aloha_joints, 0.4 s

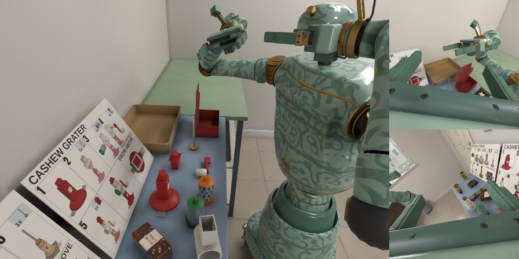R joints 91 44 -30 136 -127 78 37, 428 -71 1265, 57 81 -15, 73 -59 -35, 110. L joints 96 39 -9 136 -113 91 7, 338 104 1330, 44 -89 -9, -90 -43 -7, 110. Torso joints 239. Base. Camera 684 593 1436, -22 -82 -53, -96 27 -1
[1.671, 0.687, -0.161, 2.372, -1.967, 1.582, 0.125, 1.00, 1.595, 0.764, -0.517, 2.378, -2.216, 1.358, 0.644, 1.00, 0.239, 0.000, 0.000, 0.000]

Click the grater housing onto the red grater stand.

[1.664, 0.691, -0.153, 2.374, -1.962, 1.582, 0.122, 1.00, 1.601, 0.758, -0.524, 2.376, -2.221, 1.362, 0.646, 1.00, 0.239, 0.002, 0.009, -0.024]
